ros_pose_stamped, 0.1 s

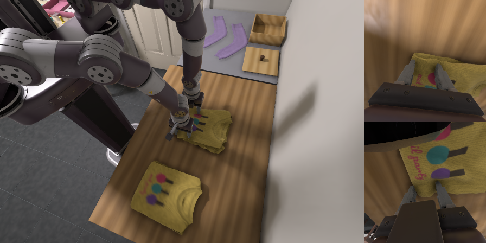R 424 121 23, -1 0 -100, 97 26 0, 53. L 395 252 24, 0 0 -100, 96 27 0, 51. Base. Camera 647 -128 728, -32 37 -87, 83 56 -7
right_pose: {position: {x: 0.4243, y: 0.1206, z: 0.0225}, orientation: {x: -0.608, y: -0.794, z: 0.001, w: 0.002}}
right_gripper: {position: 0.0529}
left_pose: {position: {x: 0.3952, y: 0.2521, z: 0.0236}, orientation: {x: 0.603, y: 0.798, z: 0.001, w: 0.001}}
left_gripper: {position: 0.0510}
base: {forward: 0.0000, left: 0.0000, turn_left: 0.000}

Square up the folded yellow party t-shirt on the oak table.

right_pose: {position: {x: 0.4245, y: 0.1204, z: 0.0335}, orientation: {x: -0.608, y: -0.794, z: 0.001, w: 0.003}}
right_gripper: {position: 0.0528}
left_pose: {position: {x: 0.3954, y: 0.2518, z: 0.0345}, orientation: {x: 0.603, y: 0.798, z: 0.001, w: 0.001}}
left_gripper: {position: 0.0540}
base: {forward: 0.0001, left: 0.0000, turn_left: 0.000}
